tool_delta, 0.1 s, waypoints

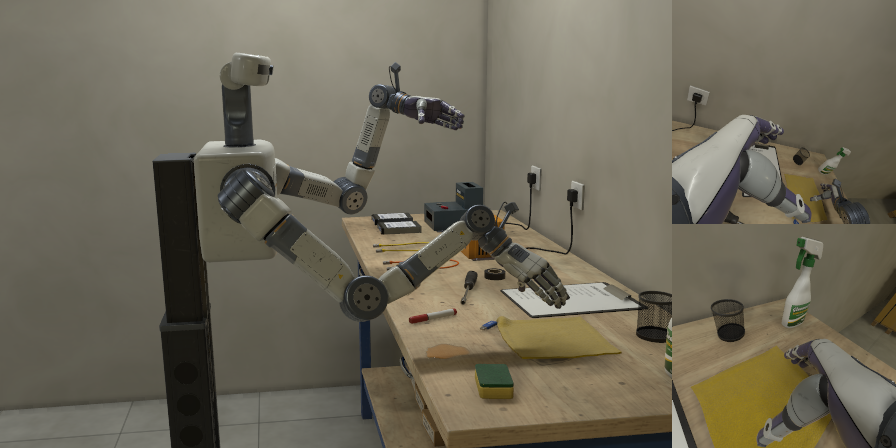R 461 530 1547, 39 89 23, 60 -5 -80, 96, tips 15 -12 123, 21 106 124, 4 106 125, -13 107 122, -28 104 102. L 288 161 1975, 24 39 -89, -97 3 -24, 96, tips 15 12 123, 21 -106 124, 4 -106 125, -13 -107 122, -28 -104 102. Base. Camera 1543, -1 22 97, 100 3 0

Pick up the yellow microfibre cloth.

R496504523500500501500i500500500m500500500r500500500 L500499500 B500500500
